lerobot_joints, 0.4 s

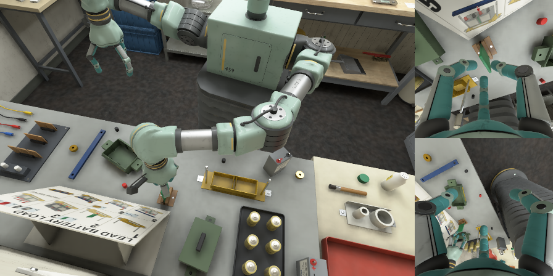R joints 154 77 -119 126 -113 140 42, 290 -387 298, 0 0 -100, -70 71 0, 103, tips 0 -60 147, 51 30 146, -51 30 146. L joints 94 -6 -95 59 -116 105 -47, 546 -95 119, -1 0 -100, 19 -98 0, 30, tips 0 23 146, 20 -11 146, -20 -11 146. Torso joints 368. Base. Camera 762 124 776, -54 -20 -82, -38 92 2
{"right_j1.pos": 153.7, "right_j2.pos": 77.1, "right_j3.pos": -119.2, "right_j4.pos": 126.1, "right_j5.pos": -113.4, "right_j6.pos": 139.8, "right_j7.pos": 42.1, "right_grip.pos": 72, "right_thumb_x.pos": 0.0, "right_thumb_y.pos": -59.8, "right_thumb_z.pos": 147.0, "right_index_x.pos": 51.1, "right_index_y.pos": 29.6, "right_index_z.pos": 146.4, "right_middle_x.pos": -51.1, "right_middle_y.pos": 29.6, "right_middle_z.pos": 146.4, "left_j1.pos": 94.3, "left_j2.pos": -6.1, "left_j3.pos": -95.1, "left_j4.pos": 59.4, "left_j5.pos": -116.4, "left_j6.pos": 105.4, "left_j7.pos": -47.0, "left_grip.pos": 21, "left_thumb_x.pos": 0.0, "left_thumb_y.pos": 23.3, "left_thumb_z.pos": 146.2, "left_index_x.pos": 19.7, "left_index_y.pos": -11.2, "left_index_z.pos": 146.3, "left_middle_x.pos": -19.7, "left_middle_y.pos": -11.2, "left_middle_z.pos": 146.3, "t1.pos": 368.2, "forward.pos": 0.0, "left.pos": 0.0, "turn_left.pos": 0.0}

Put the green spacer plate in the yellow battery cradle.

{"right_j1.pos": 153.7, "right_j2.pos": 77.1, "right_j3.pos": -119.2, "right_j4.pos": 126.1, "right_j5.pos": -113.4, "right_j6.pos": 139.8, "right_j7.pos": 42.1, "right_grip.pos": 72, "right_thumb_x.pos": 0.0, "right_thumb_y.pos": -59.7, "right_thumb_z.pos": 147.0, "right_index_x.pos": 51.4, "right_index_y.pos": 29.6, "right_index_z.pos": 147.1, "right_middle_x.pos": -51.3, "right_middle_y.pos": 29.6, "right_middle_z.pos": 147.1, "left_j1.pos": 91.7, "left_j2.pos": -5.8, "left_j3.pos": -95.9, "left_j4.pos": 60.3, "left_j5.pos": -117.5, "left_j6.pos": 102.6, "left_j7.pos": -45.7, "left_grip.pos": 21, "left_thumb_x.pos": 0.0, "left_thumb_y.pos": 23.4, "left_thumb_z.pos": 146.2, "left_index_x.pos": 20.2, "left_index_y.pos": -11.4, "left_index_z.pos": 146.3, "left_middle_x.pos": -20.2, "left_middle_y.pos": -11.3, "left_middle_z.pos": 146.3, "t1.pos": 368.2, "forward.pos": 0.0, "left.pos": 0.0, "turn_left.pos": 0.0}
